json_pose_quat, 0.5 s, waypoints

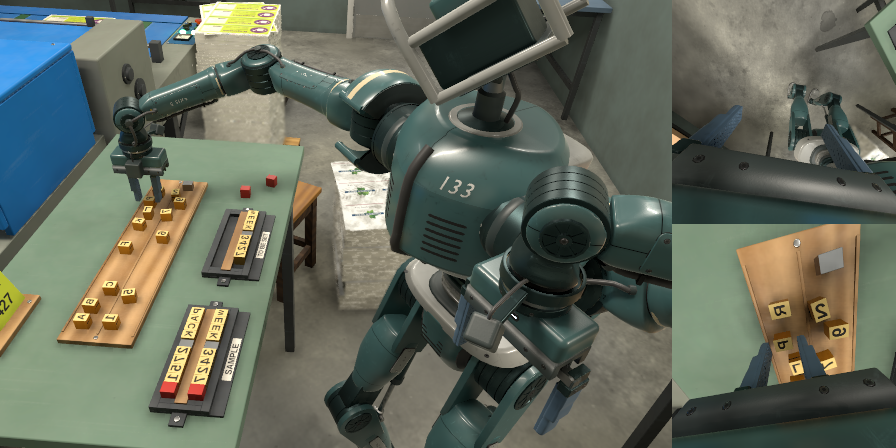R 414 -611 925, 0 0 -100, -84 54 0, 36. L 223 273 1192, 0 0 -100, 0 -100 0, 110. Base. Camera 548 459 1639, -41 -67 -62, -87 50 4
{"right": {"position": [0.414, -0.611, 0.925], "rotation": [0.003, 0.478, -0.878, 0.000], "gripper": 0.036}, "left": {"position": [0.223, 0.273, 1.192], "rotation": [0.000, 1.000, 0.001, 0.000], "gripper": 0.110}, "base": [0.000, 0.000, 0.000]}

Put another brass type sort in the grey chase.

{"right": {"position": [0.414, -0.611, 0.918], "gripper": 0.015}}
